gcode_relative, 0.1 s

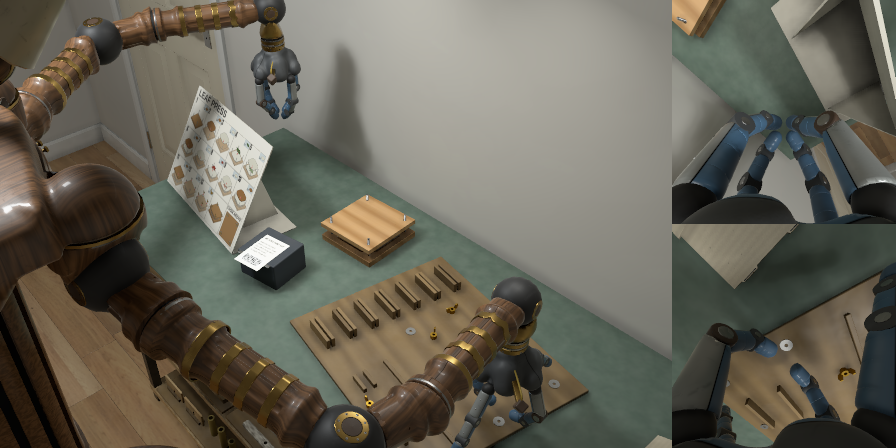R 611 -621 43, 0 0 -100, -8 100 0, 32, tips 0 -26 163, 145 0 159, 0 26 163, -146 0 157. L 821 335 239, 0 0 -100, -100 -8 0, 16, tips 0 18 179, 18 0 179, 0 -18 178, -18 0 179. Base. Camera -179 -1156 1193, 49 63 -60, 76 -64 -5

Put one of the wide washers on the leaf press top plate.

T1 G91 G1 X0.2 Y-0.1 Z-0.4 A0.0 B0.0 C0.0 S31.9
T2 G91 G1 X0.0 Y0.0 Z0.0 A0.0 B0.0 C0.0 S16.4
